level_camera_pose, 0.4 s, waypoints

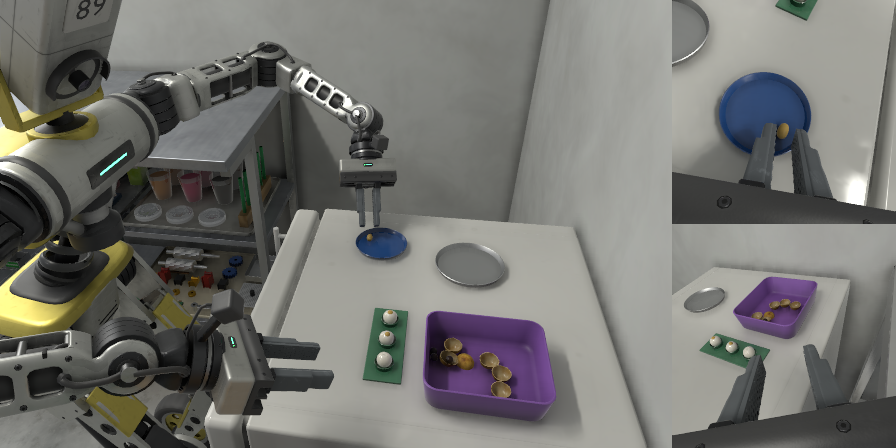R -38 479 411, 86 43 29, 35 -7 -93, 38. L 50 580 858, 1 71 -71, -100 -2 -4, 17. Base. Camera 1467, -2 56 83, 100 3 0
R490620353586543529535493407038 L512645464501571429400498496017 B500500500

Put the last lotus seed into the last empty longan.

L513649460494570429400493502017
